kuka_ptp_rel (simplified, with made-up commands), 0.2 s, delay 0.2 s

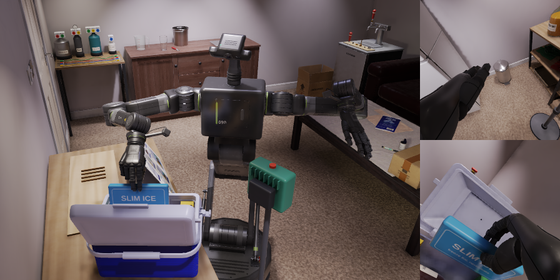R joints 88 57 -72 100 57 -58 40, 602 -269 1110, 33 4 -94, 93 13 34, 18, tips 15 29 124, 24 62 125, 6 62 126, -10 43 56, -22 42 51. L joints 120 98 -80 126 -96 92 -115, 341 424 1161, 16 -26 -95, -83 -56 1, 29, tips 55 -104 74, 26 -143 97, 4 -153 102, -17 -145 98, -40 -123 85. Torso joints 307. Base. Camera 1507 93 1817, -86 -12 -49, -13 99 0

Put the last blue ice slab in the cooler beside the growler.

R: PTP_REL {A1 -0.04, A2 -0.23, A3 -0.03, A4 -0.28, A5 -0.08, A6 0.06, A7 -0.04}
R: GRIP(3.0)
L: PTP_REL {A1 -0.04, A2 0.00, A3 -0.03, A4 -0.06, A5 -0.02, A6 -0.06, A7 -0.05}
L: GRIP(29.7)
